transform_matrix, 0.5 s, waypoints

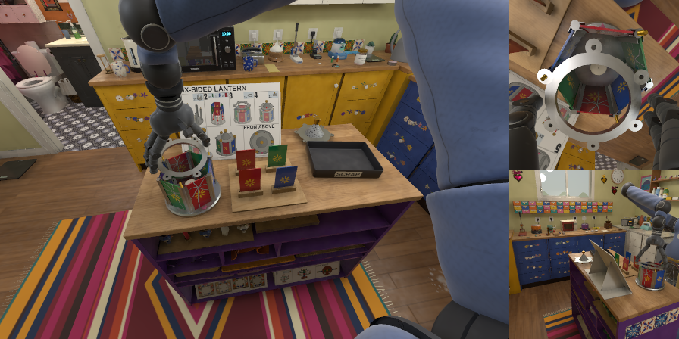R 659 121 170, 19 12 -97, -50 87 0, 152, tips 0 -91 176, 15 92 177, -15 91 177. Camera 137 -18 555, 72 -13 -68, -18 -98 0
matrix: -0.846 -0.497 0.195 0.659 -0.484 0.868 0.115 0.121 -0.226 0.003 -0.974 0.170; gripper: 0.152; thumb: 0.000 -0.091 0.176; index: 0.015 0.092 0.177; middle: -0.015 0.091 0.177

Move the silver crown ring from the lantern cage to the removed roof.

matrix: -0.845 -0.498 0.196 0.662 -0.484 0.867 0.116 0.121 -0.228 0.004 -0.974 0.156; thumb: 0.000 -0.096 0.174; index: 0.015 0.095 0.176; middle: -0.015 0.094 0.176
